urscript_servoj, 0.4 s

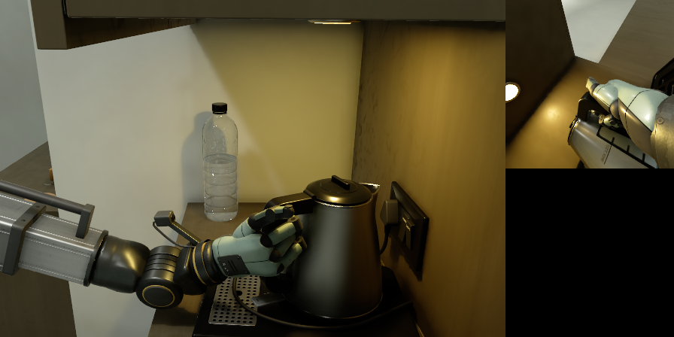R joints 89 70 75 75 17 46 79, 49 -722 183, 44 -81 40, -90 -40 17, 0, tips 55 100 78, 22 42 79, 7 29 57, -12 36 62. Torso joints 665. Camera -517 -638 441, 94 -2 -33, -2 -100 1
servoj([1.5490, 1.2302, 0.075, 0.075, 0.2959, 0.8091, 1.3796])
rq_move(255)
set_thumb([0.055, 0.100, 0.078])
set_index([0.022, 0.042, 0.079])
set_middle([0.007, 0.029, 0.057])
set_ring([-0.012, 0.036, 0.062])
set_torso([0.665])

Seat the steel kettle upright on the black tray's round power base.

servoj([1.5500, 1.2304, 0.076, 0.076, 0.2957, 0.8207, 1.3859])
set_index([0.022, 0.041, 0.073])
set_middle([0.006, 0.032, 0.058])
set_ring([-0.012, 0.038, 0.057])
